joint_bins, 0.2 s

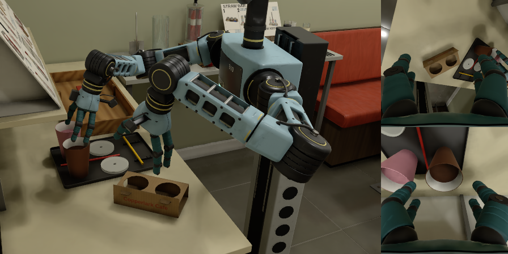R joints 71 15 -61 83 -129 95 136, 584 -31 166, 37 6 -93, -17 99 0, 96, tips 19 -56 131, 19 56 131, -19 56 131, -19 -56 131. L joints 87 80 -62 118 -75 92 -9, 428 286 272, 22 -27 -94, 60 -72 35, 112, tips 19 65 131, 19 -66 132, -19 -66 131, -19 66 131. Torso joints 686. Base. Camera 544 1107 769, -24 -85 -47, -97 24 5

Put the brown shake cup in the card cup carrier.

122 129 124 127 124 121 128 200 128 132 128 128 125 128 128 124 128 128 132 128 128 128 128 128 128 128 128 255 128 128 128 128 128 128 128 128 128 128 128 128 128 128 128 128
